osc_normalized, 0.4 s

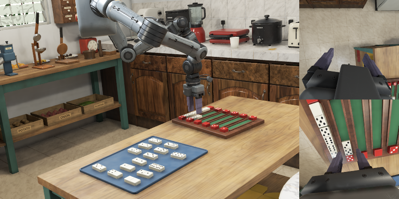R 395 -345 888, 1 0 -100, 44 -90 0, 44. L 580 256 1058, 41 7 -91, 33 -94 7, 94. Base. Camera -57 -2026 1434, 14 95 -27, 98 -17 -8

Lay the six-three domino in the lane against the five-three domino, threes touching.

[-0.189, -0.270, 0.011, -0.001, -0.003, -0.377, 0.07, 0.000, 0.000, 0.000, 0.000, 0.000, 0.000, -1.00, 0.000, 0.000, 0.000]
